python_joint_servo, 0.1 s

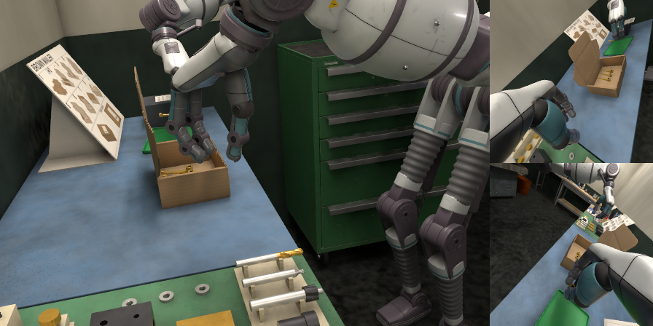R joints 93 47 -84 89 106 -57 -48, 735 -161 965, 0 0 -100, 18 98 0, 6, tips 22 44 153, 30 70 154, 6 71 154. L joints 69 37 -23 73 70 -85 -39, 838 355 1029, -1 0 -100, -64 77 1, 27, tips 21 -34 153, 30 -82 154, 6 -82 155. Torso joints 515. Base. Camera 1034 920 1243, -36 -85 -38, -91 41 -9
right.servo_j([1.619, 0.828, -1.471, 1.547, 1.857, -0.994, -0.830])
right.gripper.move(0.006)
right.move_thumb(0.022, 0.044, 0.153)
right.move_index(0.030, 0.070, 0.154)
right.move_middle(0.006, 0.071, 0.154)
left.servo_j([1.197, 0.648, -0.408, 1.274, 1.213, -1.480, -0.676])
left.gripper.move(0.027)
left.move_thumb(0.021, -0.034, 0.153)
left.move_index(0.030, -0.082, 0.154)
left.move_middle(0.006, -0.082, 0.155)
torso.move(0.515)
base.move(0.000, 0.000, 0.000)

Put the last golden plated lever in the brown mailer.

right.servo_j([1.637, 0.734, -1.487, 1.522, 1.815, -0.969, -0.763])
right.gripper.move(0.000)
right.move_thumb(0.023, 0.054, 0.150)
right.move_index(0.030, 0.064, 0.152)
right.move_middle(0.006, 0.067, 0.153)
left.servo_j([1.199, 0.649, -0.406, 1.276, 1.214, -1.481, -0.675])
left.move_thumb(0.022, -0.034, 0.153)
